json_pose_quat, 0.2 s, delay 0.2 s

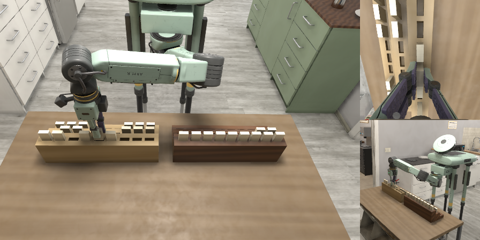R 645 -215 144, 0 0 -100, 100 0 0, 11. Base. Camera 1135 -19 742, -67 8 -74, 4 100 7
{"arm": {"position": [0.645, -0.215, 0.144], "rotation": [0.001, -0.706, -0.709, 0.000], "gripper": 0.011}, "base": [0.000, 0.000, 0.000]}

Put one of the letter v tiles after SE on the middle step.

{"arm": {"position": [0.643, -0.199, 0.206], "rotation": [0.000, -0.706, -0.708, 0.000], "gripper": 0.000}}
